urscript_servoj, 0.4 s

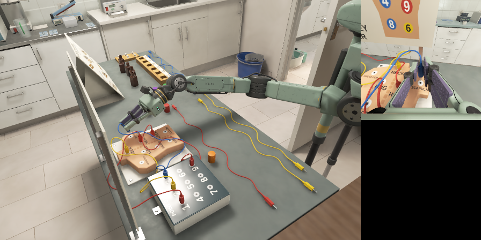R joints 77 81 -71 69 -78 39 -30, 906 -413 95, 93 12 -34, 13 -99 2, 13. Torso joints 568. Base. Camera 1032 283 611, -35 -71 -60, -87 49 -7
servoj([1.3428, 1.4093, -1.2348, 1.2124, -1.3612, 0.6776, -0.5248])
rq_move(227)
set_torso([0.568])
set_base([0.000, 0.000, 0.0000])

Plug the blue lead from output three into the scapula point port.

servoj([1.3409, 1.3960, -1.2406, 1.2113, -1.3653, 0.6695, -0.5345])
rq_move(231)
